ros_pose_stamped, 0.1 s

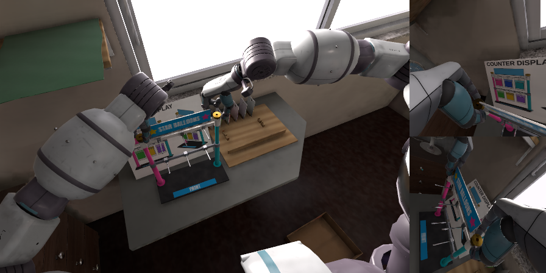R 656 152 342, 0 -1 -100, 56 83 -1, 14, tips 21 33 153, 23 81 155, 9 54 92. L 616 431 345, 1 -1 -100, -60 -80 1, 14, tips 21 -33 154, 23 -80 155, 9 -54 92. Base. Camera 132 279 865, 63 -9 -77, -21 -98 -5
right_pose: {position: {x: 0.6563, y: 0.1515, z: 0.3425}, orientation: {x: 0.295, y: 0.955, z: -0.005, w: 0.003}}
right_gripper: {position: 0.0139}
right_thumb: {thumb_x: 0.0215, thumb_y: 0.0332, thumb_z: 0.1527}
right_index: {index_x: 0.0232, index_y: 0.0810, index_z: 0.1548}
right_middle: {middle_x: 0.0090, middle_y: 0.0542, middle_z: 0.0920}
left_pose: {position: {x: 0.6162, y: 0.4310, z: 0.3452}, orientation: {x: 0.948, y: -0.317, z: 0.005, w: 0.006}}
left_gripper: {position: 0.0136}
left_thumb: {thumb_x: 0.0210, thumb_y: -0.0329, thumb_z: 0.1536}
left_index: {index_x: 0.0231, index_y: -0.0798, index_z: 0.1554}
left_middle: {middle_x: 0.0088, middle_y: -0.0539, middle_z: 0.0917}
base: {forward: 0.0000, left: 0.0000, turn_left: 0.000}

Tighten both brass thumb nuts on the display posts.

right_pose: {position: {x: 0.6553, y: 0.1524, z: 0.3432}, orientation: {x: 0.292, y: 0.956, z: -0.003, w: 0.000}}
right_gripper: {position: 0.0123}
right_thumb: {thumb_x: 0.0215, thumb_y: 0.0312, thumb_z: 0.1527}
right_index: {index_x: 0.0232, index_y: 0.0760, index_z: 0.1548}
right_middle: {middle_x: 0.0090, middle_y: 0.0546, middle_z: 0.0931}
left_pose: {position: {x: 0.6151, y: 0.4309, z: 0.3456}, orientation: {x: 0.949, y: -0.314, z: -0.001, w: 0.002}}
left_gripper: {position: 0.0000}
left_thumb: {thumb_x: 0.0220, thumb_y: -0.0359, thumb_z: 0.1526}
left_index: {index_x: 0.0241, index_y: -0.0768, index_z: 0.1543}
left_middle: {middle_x: 0.0088, middle_y: -0.0541, middle_z: 0.0927}
base: {forward: 0.0001, left: -0.0001, turn_left: 0.000}
